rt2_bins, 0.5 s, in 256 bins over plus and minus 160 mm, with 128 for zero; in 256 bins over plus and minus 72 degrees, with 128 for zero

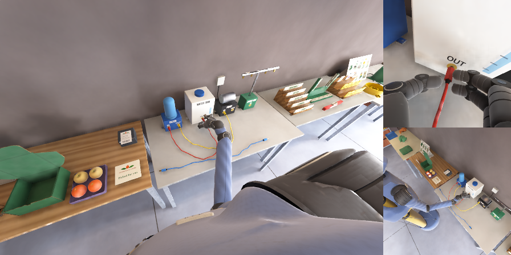R 810 -452 55, 80 -5 -60, 16 -94 29, 18, tips 0 -21 158, 15 19 160, -15 20 160. Base. Head -24 49. Camera 125 -36 890, 60 -26 -76, -41 -91 0

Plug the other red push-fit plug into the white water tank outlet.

0 128 129 126 128 128 128 253 128 132 128 128 122 128 128 122 128 128 128 128 128 128
